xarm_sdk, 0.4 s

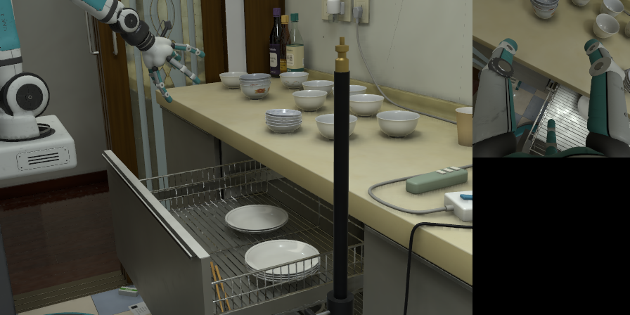R 538 152 410, 68 21 -70, -23 -85 -48, 158, tips 0 -91 147, 85 -28 147, 52 73 146, -52 73 146, -86 -28 147. Base. Camera -29 -1572 695, 38 88 -30, 91 -41 -5
arm.set_servo_cartesian([537.7, 151.6, 409.6, -145.9, -31.7, -34.7])
arm.set_gripper_position(850)
arm.move_thumb(0.0, -90.6, 146.6)
arm.move_index(85.3, -28.0, 146.7)
arm.move_middle(52.4, 72.6, 146.5)
arm.move_ring(-52.4, 72.6, 146.4)
arm.move_little(-86.2, -28.1, 146.7)
base.move(0.0, 0.0, 0.0)

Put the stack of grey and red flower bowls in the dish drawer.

arm.set_servo_cartesian([537.8, 151.9, 409.5, -145.9, -31.7, -34.7])
arm.move_thumb(0.0, -90.5, 146.7)
arm.move_index(86.2, -28.4, 146.6)
arm.move_middle(52.6, 72.9, 146.3)
arm.move_ring(-52.5, 72.9, 146.2)
arm.move_little(-86.5, -28.4, 146.3)
base.move(74.2, 92.1, 0.1)
